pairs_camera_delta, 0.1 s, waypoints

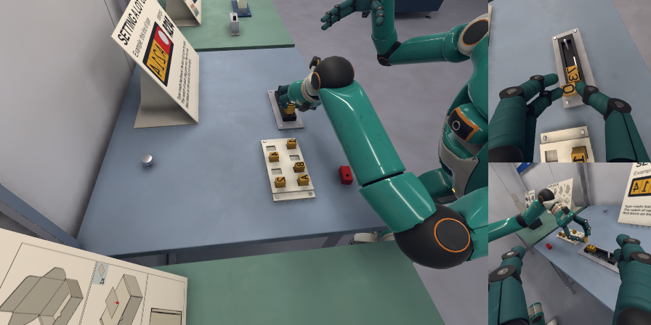R 297 -391 669, -55 76 -33, -77 -31 56, 126, tips 0 -75 146, 12 74 147, -12 74 147. L 136 -166 675, -11 -4 99, 96 27 12, 19, tips 0 16 146, 12 -24 146, -12 -16 148. Base. Camera 495, 0 -64 -77

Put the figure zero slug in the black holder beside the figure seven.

R: position x=+0 y=+0 z=+0 | L: position x=+1 y=-35 z=+29 rotation rx=+0.2 ry=+0.0 rz=+0.4 grip=-14 thumb thumb_x=+0 thumb_y=-8 thumb_z=-3 index index_x=+0 index_y=-1 index_z=+0 middle middle_x=+0 middle_y=+13 middle_z=-5 | base forward=+0 left=+0 turn_left=+0.0
